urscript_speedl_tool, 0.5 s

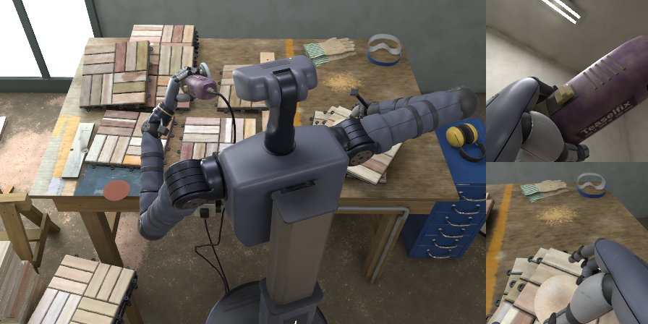R 408 1235 1324, -47 84 26, 49 0 87, 61, tips 15 -5 125, 15 99 126, 7 44 74, -10 40 66, -22 39 59. L -125 954 1185, 92 -10 37, 24 91 -35, 43, tips 18 -9 125, 20 -69 124, 4 -63 124, -12 -67 121, -27 -75 109. Base. Camera 1380, 0 75 66, 100 -1 0

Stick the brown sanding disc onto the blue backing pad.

speedl(in_tool([0.001, 0.000, 0.001, 0.00, 0.00, 0.00]), a=5) # right
rq_move(93) # right
set_thumb([0.000, 0.000, 0.000]) # right
set_index([0.000, 0.000, 0.000]) # right
set_middle([0.000, 0.000, 0.000]) # right
set_ring([0.000, 0.000, 0.000]) # right
set_little([0.000, 0.000, 0.000]) # right
speedl(in_tool([0.000, 0.000, -0.002, 0.00, 0.00, 0.00]), a=5) # left
rq_move(180) # left
set_thumb([0.000, 0.000, 0.000]) # left
set_index([0.000, 0.000, 0.000]) # left
set_middle([0.000, 0.000, 0.000]) # left
set_ring([0.000, 0.000, 0.000]) # left
set_little([0.000, 0.000, 0.000]) # left
set_base([0.000, 0.000, 0.281])
